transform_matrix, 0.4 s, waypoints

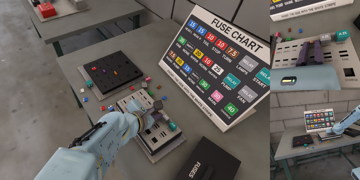R 508 278 54, 90 1 -45, 0 -100 -2, 18. Base. Camera 253 66 585, 37 51 -78, 82 -57 2
matrix: 0.446 0.002 0.895 0.508 -0.017 -1.000 0.011 0.278 0.895 -0.020 -0.445 0.054; gripper: 0.018
base: 0.000 0.000 0.000

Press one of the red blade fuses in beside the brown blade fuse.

matrix: 0.453 -0.008 0.892 0.508 -0.025 -1.000 0.005 0.275 0.891 -0.025 -0.453 0.054; gripper: 0.033
